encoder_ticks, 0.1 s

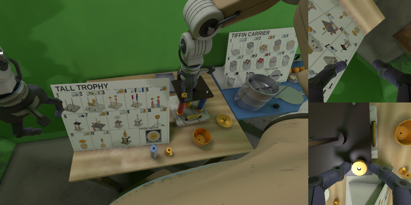R joints 118 40 -129 120 -67 6 6, 345 -322 178, 2 -9 -100, -93 37 -5, 29, tips 0 -23 146, 0 22 147. L joints 125 8 -114 107 -70 17 125, 395 139 270, 19 10 -98, -50 87 -1, 45, tips 0 31 146, 0 -30 146. Torso joints 513. Base. Camera 85 -36 623, 52 -28 -81, -48 -88 0
3396,2503,582,3413,1286,2112,2119,29,0,-23,146,0,22,147,3475,2140,753,3262,1251,2244,3474,45,0,31,146,0,-30,146,513,0,0,2048

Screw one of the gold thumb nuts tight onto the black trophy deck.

3396,2502,582,3413,1286,2112,2122,23,0,-19,146,0,17,147,3475,2140,753,3262,1252,2244,3474,45,0,31,146,0,-31,147,513,0,0,2048
